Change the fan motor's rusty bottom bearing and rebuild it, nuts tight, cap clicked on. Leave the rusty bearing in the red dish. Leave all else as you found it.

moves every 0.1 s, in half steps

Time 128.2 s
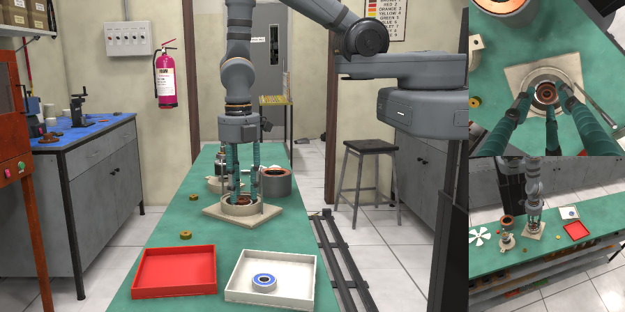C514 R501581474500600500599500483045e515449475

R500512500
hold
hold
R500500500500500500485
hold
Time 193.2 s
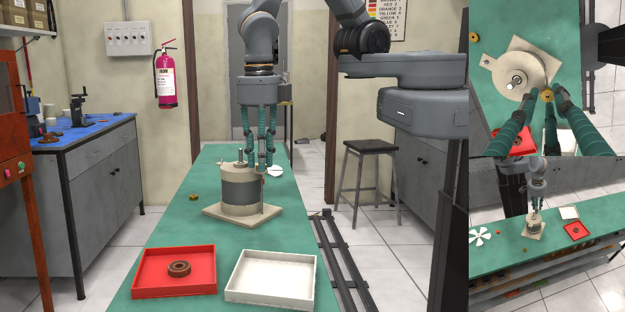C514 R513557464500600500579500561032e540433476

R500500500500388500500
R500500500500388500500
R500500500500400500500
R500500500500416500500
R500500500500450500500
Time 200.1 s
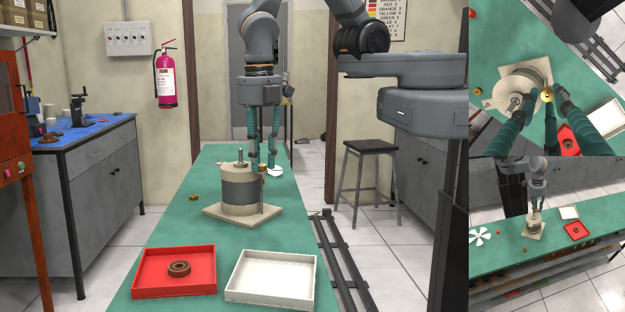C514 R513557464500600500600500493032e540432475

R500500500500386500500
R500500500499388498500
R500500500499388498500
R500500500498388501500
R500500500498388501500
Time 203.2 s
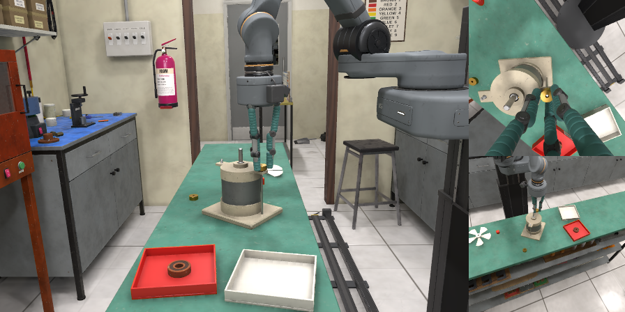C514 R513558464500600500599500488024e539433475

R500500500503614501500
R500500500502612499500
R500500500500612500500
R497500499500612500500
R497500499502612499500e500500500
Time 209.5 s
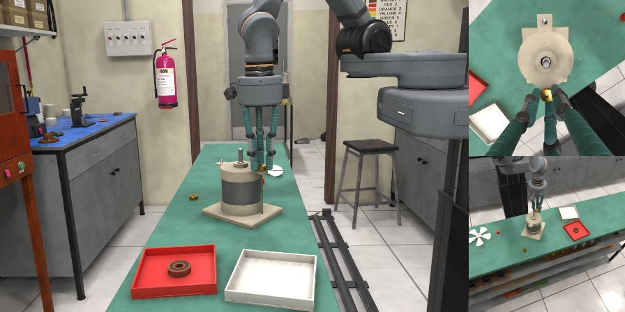C514 R513558463500600500501500600024e541434477

R498500501500576500500
R498500501502598499500
R498500501502608499500
R498500501503612501500
R498500501503614501500
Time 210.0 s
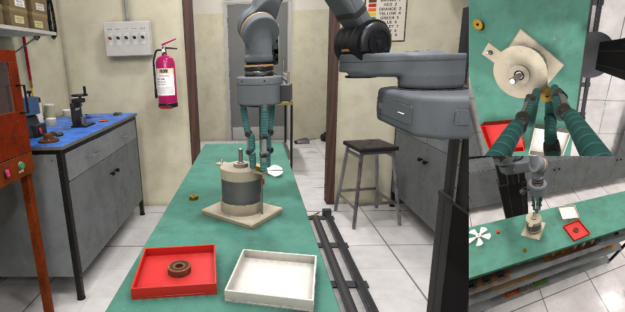C514 R513558463500600500582500557024e540433476

R498500501503612501500
R500500500501612502500
R500500500500612500500
R500500500502614499500
R500500500502614499500
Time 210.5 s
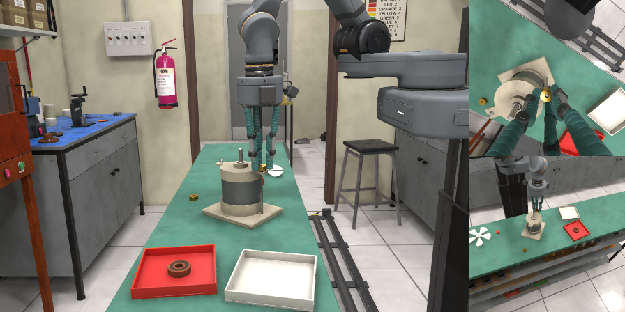C514 R513558464500600500591500458024e539432475

R500500500502612499500
R500500500502614499500
R500500500502614499500e502498499
R500500500502614499500
R500500500502612499500
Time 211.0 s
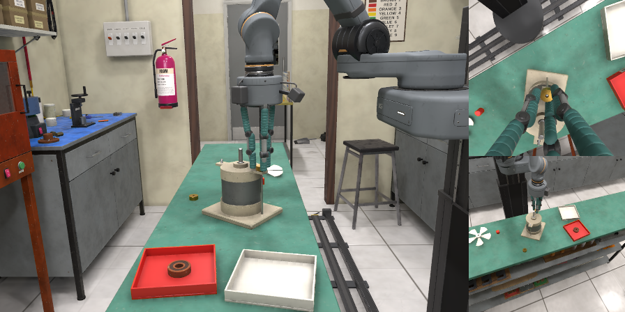C514 R513558464500600500509500400024e539432474

R500500500502614499500
R499500498502612499500
R497500499500612500500
R497500499500612500500
R497500499502614499500
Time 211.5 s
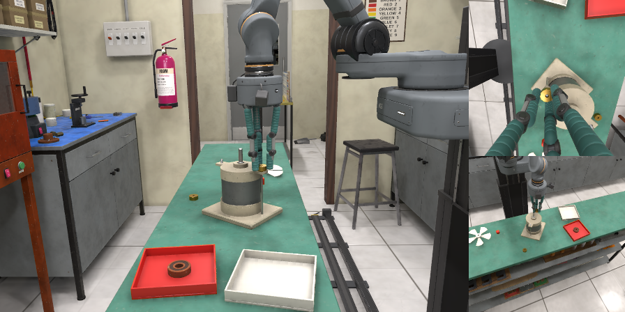C514 R513558464500600500419500442024e538431473

R497500499502614499500
R497500499503614501500
R497500499503614501500
R498500501503612501500
R498500501503610501500
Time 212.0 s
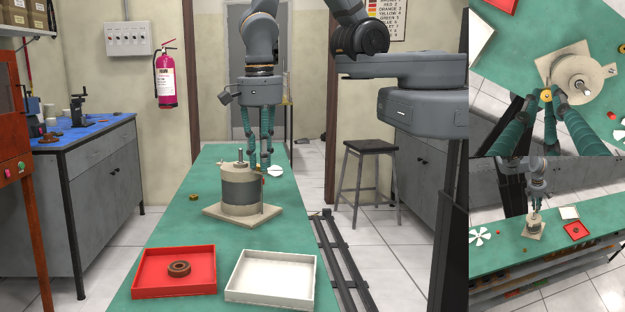C514 R513558464500600500409500542024e537431471

R498500501502602499500
R498500501502588499510
R498500501502548499508
R500500500502504499500
R502500499500462500500
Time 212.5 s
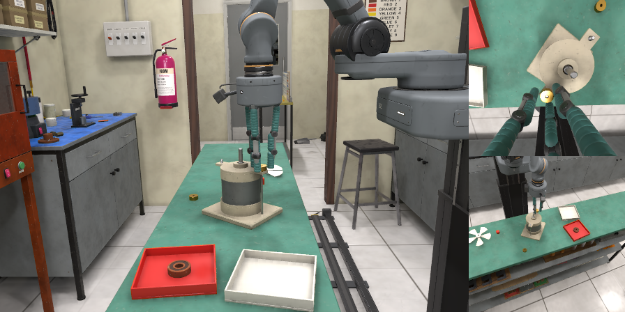C514 R512558464500600500436500576032e536430469

R502500499500432500500
R500500500500408500500
R501500502499394498500
R500500500499388498500
R498500501498388501500
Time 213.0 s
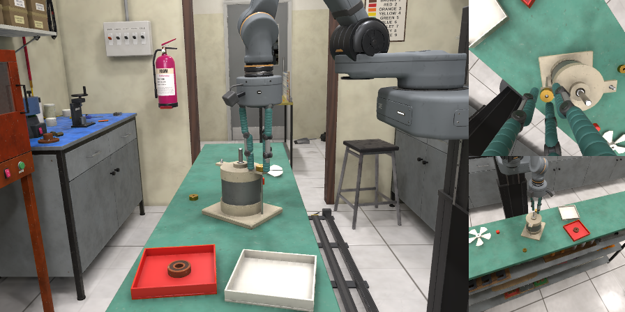C514 R512558464500600500400500496032e537431470

R500500500498386501500
R500500500499388498500
R500500500499388498500e506506513
R498500501498388501500
R503500501498388501500
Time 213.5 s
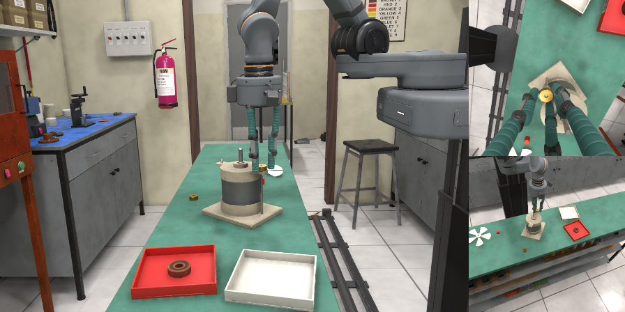C514 R512558464500600500453500412032e538432473

R501500502497388499500
R499500498499386498500
R499500498500386500500
R500500500500388500500
R501500502499390498500
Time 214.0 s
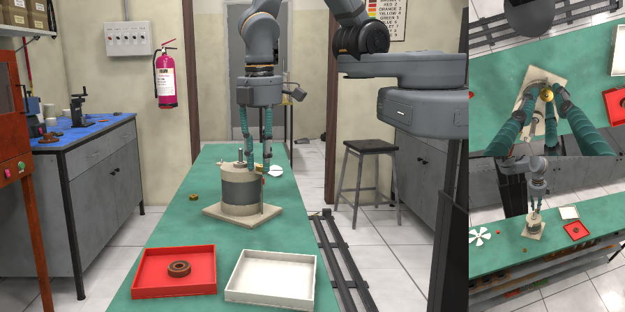C514 R513558464500600500552500415032e539432474

R500500500499400498500
R498500501498418501500
R500500500498450501500
hold
R500500500
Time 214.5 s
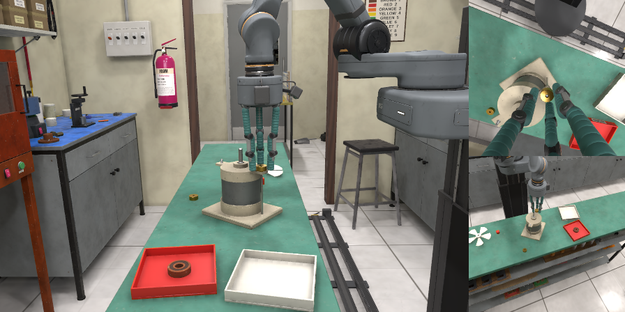C514 R513558464500600500587500450032e539432475

R498500501500500500488
hold
R500500500
hold
hold
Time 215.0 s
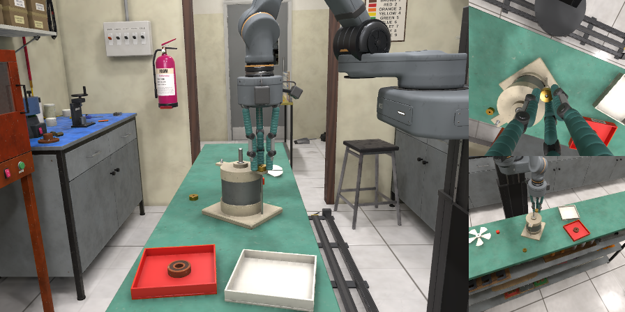C514 R513558463500600500587500450024e539433475

hold
R498500501500502500495
hold
hold
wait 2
R498500501500524500500
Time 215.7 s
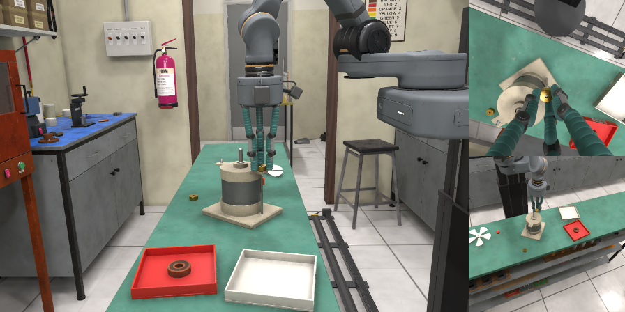C514 R513558463500600500585500448024e539433475

R498500501502552499500
R498500501502580499500
R498500501500598500500
R498500501501606502500
R498500501503610501500
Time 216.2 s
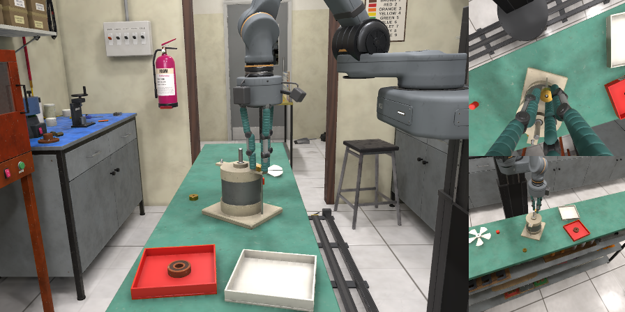C514 R513558463500600500520500402024e539432474

R498500501502610499500
R498500501502610499500
R499500503503608501500
R500500500503608501500
R500500500502610499500
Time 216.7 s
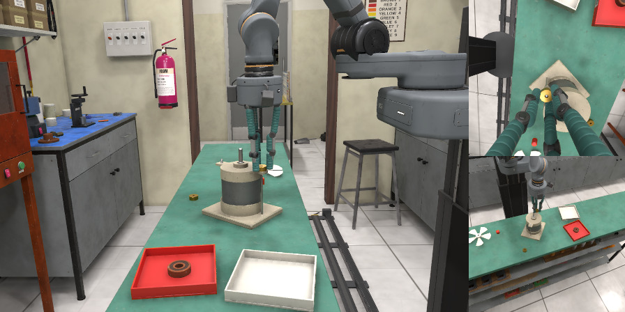C514 R513558464500600500428500431024e537431473

R500500500502610499500
R500500500502608499500
R500500500502610499500e499500498
R500500500502608499500
R500500500502604499500
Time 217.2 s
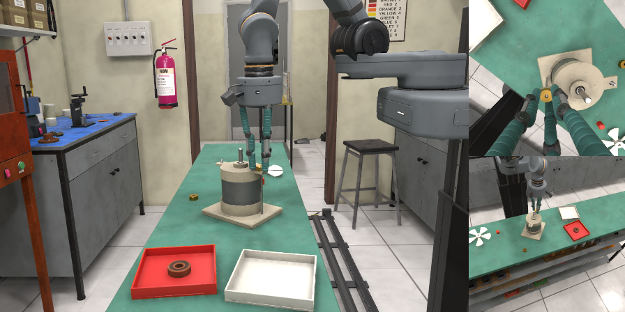C514 R513558464500600499403500524024e537431472

R500500500502590499500
R499500498502568499500
R499500498502538499500
hold
hold
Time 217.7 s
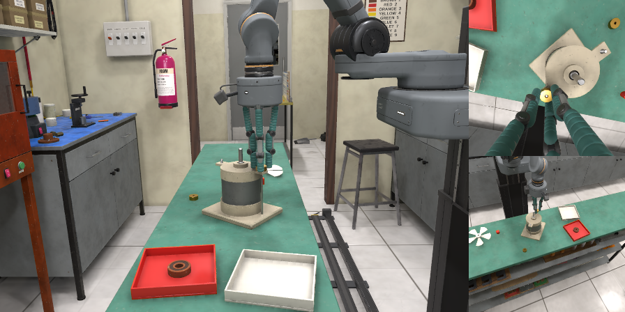C514 R513558464500600500421500561024e536430470

R499500498500500500500
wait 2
R499500498500516500500
R499500498500534500500
R499500498500542500500
R499500498500538500500
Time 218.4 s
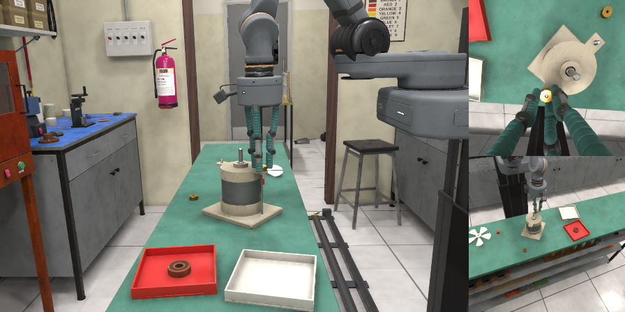C514 R513558464500600500434500575024e536430470

R499500498500524500500
hold
hold
R499500498500502500512
hold
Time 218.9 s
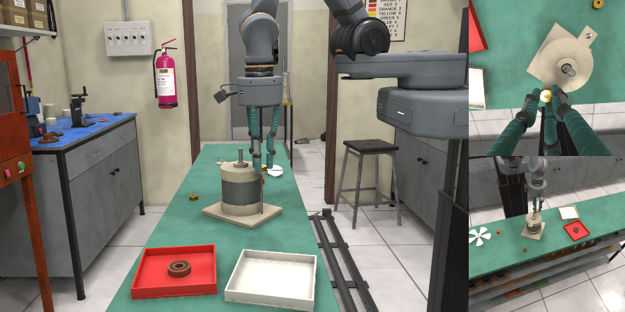C514 R513558464500600500442500581025e536430470

hold
hold
hold
hold
R501480502
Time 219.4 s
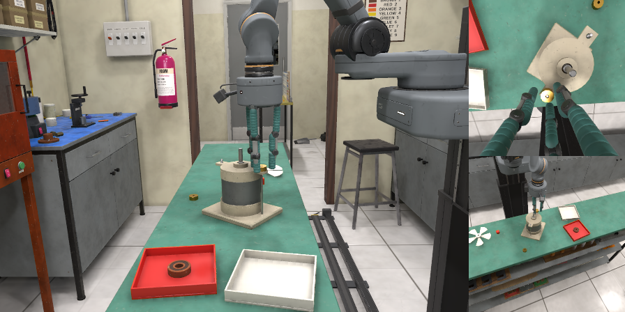C514 R512558464500600500442500582036e536430470

R499458503500498500500
R494440506500488500503
R487434512500476500500
R470440524500456500500
R454454535499436498500
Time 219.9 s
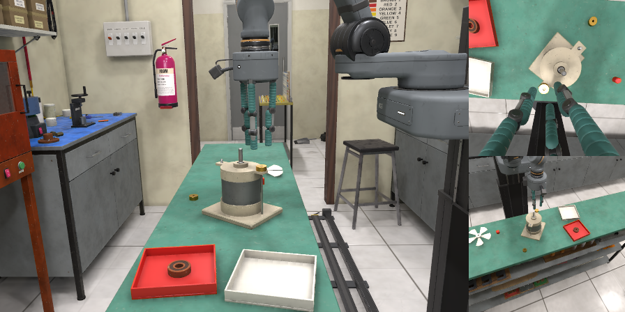C514 R509543466499600500428500570039e547425475

R442476548499424498500
R431496560500420500500
R424518566500418500500
R422534566500416500500
R424546564499416503500
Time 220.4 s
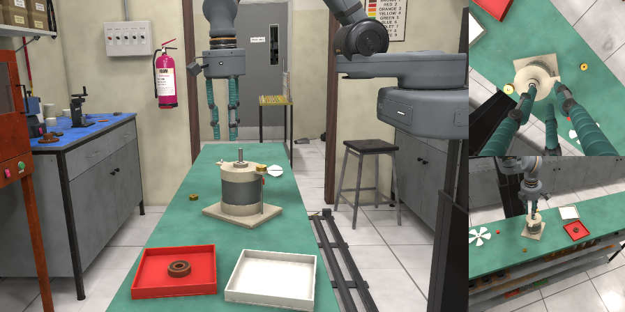C514 R492544482501600500400501504039e536431484

R427556561499416503500
R432564557499418503500
R437572553499418503500
R442582548499416503500
R449588543501418504500
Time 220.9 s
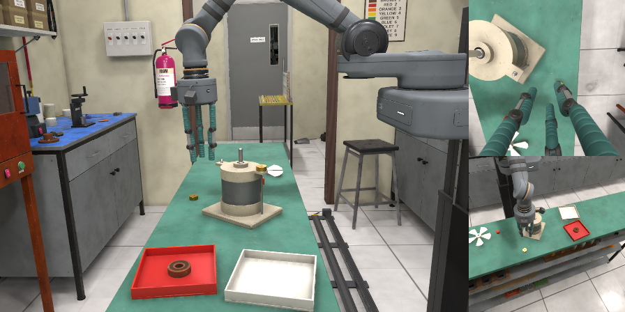C514 R474561497502600499425501433039e518449494

R458592534501424504500
R470592524499434503500
R483576512499452503500
R491554505499470504500
R496526501501486504500
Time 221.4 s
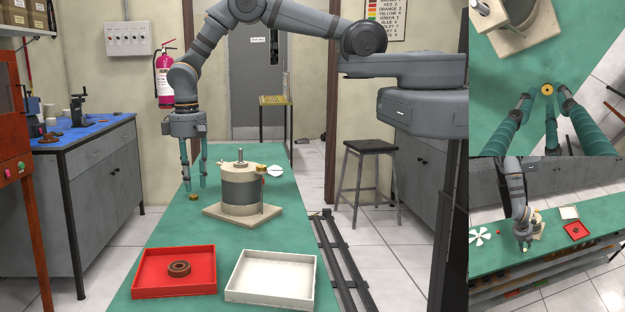C514 R467582502501600500468500405039e509467498

hold
hold
hold
R500514500
R501526497
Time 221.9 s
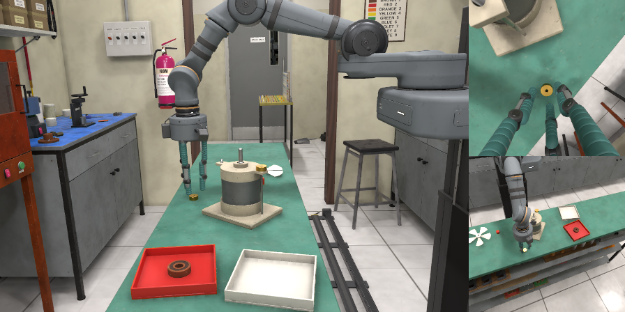C514 R467584503500600500470500405039e509468498

R501528497
R500522500
R500512500
hold
hold
